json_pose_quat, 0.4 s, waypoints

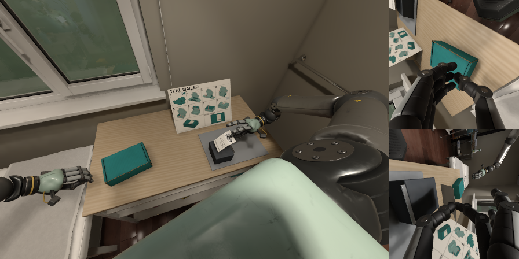R 379 -421 187, 12 94 -31, 8 30 95, 0, tips 0 -6 144, 23 77 145, 0 6 146, -23 78 145. L 520 264 184, 12 -63 -77, -17 75 -64, 0, tips 0 7 145, 23 -4 146, 0 -7 147, -23 -2 146. Base. Head -30 52. Camera 120 -38 778, 53 -31 -79, -50 -87 0
{"right": {"position": [0.379, -0.421, 0.187], "rotation": [0.022, 0.069, 0.807, 0.586], "gripper": 0.000, "thumb": [0.000, -0.006, 0.144], "index": [0.023, 0.077, 0.145], "middle": [0.000, 0.006, 0.146], "ring": [-0.023, 0.078, 0.145]}, "left": {"position": [0.520, 0.264, 0.184], "rotation": [0.028, -0.099, 0.936, -0.338], "gripper": 0.000, "thumb": [0.000, 0.007, 0.145], "index": [0.023, -0.004, 0.146], "middle": [0.000, -0.007, 0.147], "ring": [-0.023, -0.002, 0.146]}, "base": [0.000, 0.000, 0.000], "head": [-0.522, 0.908]}

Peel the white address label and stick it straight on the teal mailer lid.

{"right": {"position": [0.391, -0.383, 0.190], "rotation": [0.048, 0.108, 0.803, 0.584], "thumb": [0.000, 0.008, 0.137], "middle": [0.000, -0.015, 0.134]}, "left": {"position": [0.520, 0.264, 0.185], "thumb": [0.000, 0.005, 0.144], "middle": [0.000, -0.004, 0.146]}}
